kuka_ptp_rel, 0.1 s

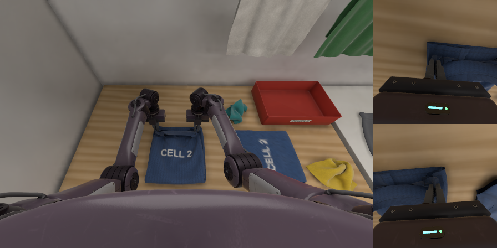R joints 30 -11 -4 54 -43 -98 -127, 521 -55 52, -20 0 -98, 0 -100 0, 6. L joints 23 -5 2 67 -25 -102 26, 521 163 53, -19 0 -98, 0 -100 0, 5. Torso joints 865. Base. Head 0 58. Camera 124 1 741, 53 0 -85, 0 -100 0

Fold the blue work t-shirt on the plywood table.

R: PTP_REL {A1 -0.02, A2 -0.01, A3 0.01, A4 0.05, A5 -0.02, A6 -0.03, A7 0.00}
R: GRIP(7.1)
L: GRIP(0.0)
SET_base({forward -0.4, left 0.0, turn_left 0.00})
